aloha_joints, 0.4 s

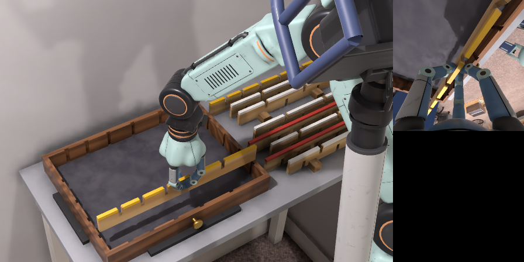R joints -28 18 111 -5 44 -146, 377 207 104, -2 0 -100, -100 5 2, 2, tips 0 -13 146, 5 4 145, -5 4 145. Torso joints 258. Base. Camera -369 746 1137, 57 -44 -69, -58 -81 3
[-0.487, 0.315, 1.943, -0.094, 0.765, -2.544, 0.01, 0.000, -0.013, 0.146, 0.005, 0.004, 0.145, -0.005, 0.004, 0.145, 0.258, 0.000, 0.000, 0.000]

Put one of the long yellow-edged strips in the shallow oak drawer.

[-0.495, 0.330, 1.965, -0.123, 0.718, -2.520, 0.22, 0.000, 0.013, 0.129, -0.025, -0.014, 0.117, 0.025, -0.014, 0.117, 0.258, 0.000, 0.000, 0.000]
